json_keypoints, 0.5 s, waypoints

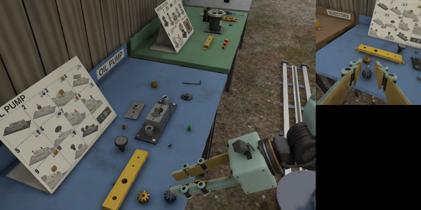R 677 609 99, 82 20 -54, 23 -97 -1, 40. Camera 581 1038 700, 28 -75 -60, -94 -35 -1
{"arm": {"points": [578.5, 585.8, 164.5, 669.8, 638.3, 99.7, 683.4, 580.2, 99.2]}}

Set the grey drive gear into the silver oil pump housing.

{"arm": {"points": [601.3, 589.7, 127.4, 691.7, 642.3, 61.4, 705.8, 584.2, 61.5]}}
